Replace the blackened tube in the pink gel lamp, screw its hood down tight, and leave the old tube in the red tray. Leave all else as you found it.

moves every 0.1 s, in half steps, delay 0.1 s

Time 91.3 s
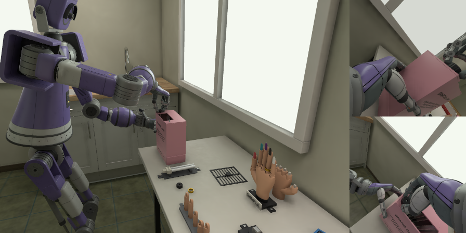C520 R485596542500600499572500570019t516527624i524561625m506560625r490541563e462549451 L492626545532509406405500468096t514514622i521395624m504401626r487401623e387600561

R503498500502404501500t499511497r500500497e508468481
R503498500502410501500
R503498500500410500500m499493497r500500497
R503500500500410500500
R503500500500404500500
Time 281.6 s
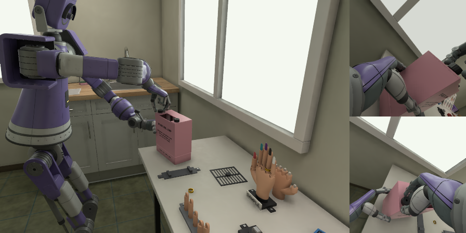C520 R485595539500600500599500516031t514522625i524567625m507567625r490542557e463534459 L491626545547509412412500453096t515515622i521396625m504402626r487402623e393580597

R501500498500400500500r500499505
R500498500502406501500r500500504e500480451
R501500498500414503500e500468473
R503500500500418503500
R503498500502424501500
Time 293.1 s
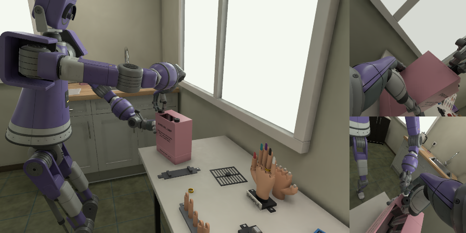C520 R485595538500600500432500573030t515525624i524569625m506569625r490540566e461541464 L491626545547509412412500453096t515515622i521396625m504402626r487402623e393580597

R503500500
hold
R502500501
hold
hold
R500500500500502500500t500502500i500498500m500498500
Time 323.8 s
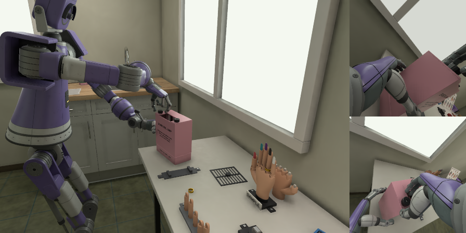C520 R485595539500600500595500470049t514515624i524578625m506578625r490540565e460542471 L491626545547509412412500453096t515519619i521387620m504387621r488386617e393580597

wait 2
R500496500 L500500503500502500500
R498470499500498500500 L504504515497510500500
R498440496500492500500 L504506532496518502500
R493426493500476500500 L481496545499506502500
R486428485500458500500t501500500e517452451 L451478546503490500500
R478434482500448500500 L436446536503486500500
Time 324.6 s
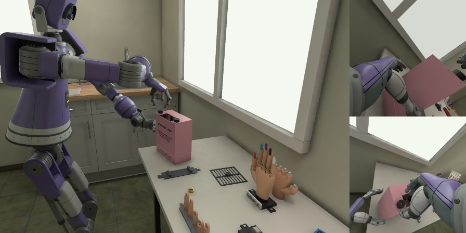C520 R485585538500600500597500477049t514515624i524578625m506578625r490540565e461537468 L490626550541508409409499459096t515519619i521387620m504387621r488386617e396576600

R477440481500448500500 L447416524501492498500
R484450484499454502500 L460418516
R491464489499464502500 L474442509
R493478495500480500500 L487468505
hold
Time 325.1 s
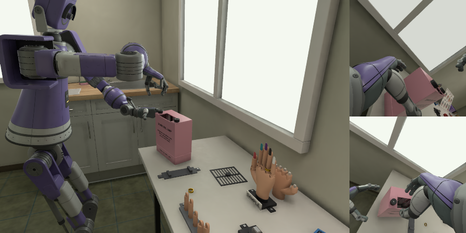C520 R480571534500600500598500519049t515515624i524578625m506578625r490540565e464528454 L478610556547509412412500453096t515519619i521387620m504387621r488386617e379566612

R500500500500500500500
hold
hold
hold
hold
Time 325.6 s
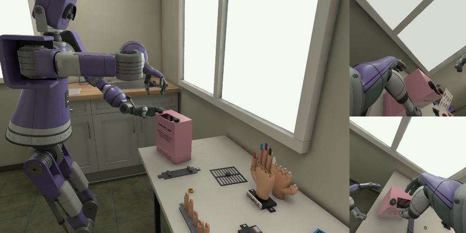C520 R480570534500600500598500522049t515515624i524578625m506578625r490540565e464528453 L477609557547509412412500453096t515519619i521387620m504387621r488386617e378566612

hold
hold
hold
hold
hold
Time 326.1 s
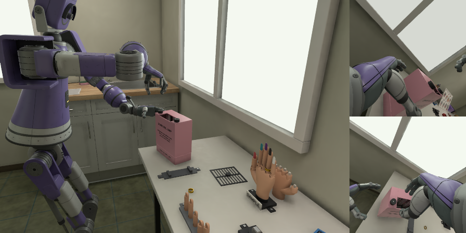C520 R480570534500600500598500521049t515515624i524578625m506578625r490540565e464528453 L477609557547509412412500453096t515519619i521387620m504387621r488386617e378566612

done
